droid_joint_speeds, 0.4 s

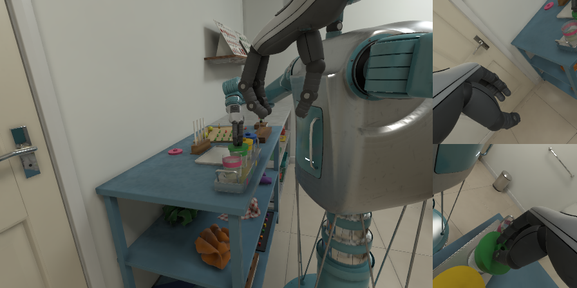R joints 38 63 -30 138 91 -74 -24, 326 -180 138, -1 1 -100, 10 99 1, 13, tips 15 34 124, 21 60 125, 4 64 125. L joints 102 106 -52 137 117 -81 9, 299 337 331, 0 0 -100, -87 50 0, 34, tips 15 -22 124, 21 -71 125, 5 -72 126. Torso joints 272. Base. Camera 382 656 378, 3 -96 -28, -100 -1 -7

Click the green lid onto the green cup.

[-0.03, -0.02, -0.03, -0.03, -0.05, 0.02, -0.03, 1.00, -0.002, -0.023, 0.008, 0.001, 0.015, 0.006, 0.000, 0.005, 0.003, 0.00, 0.00, 0.00, 0.00, 0.00, 0.00, 0.00, 0.65, 0.000, 0.000, 0.000, 0.000, 0.000, 0.000, 0.000, 0.000, 0.000, 0.000, 0.000, 0.000, 0.000]
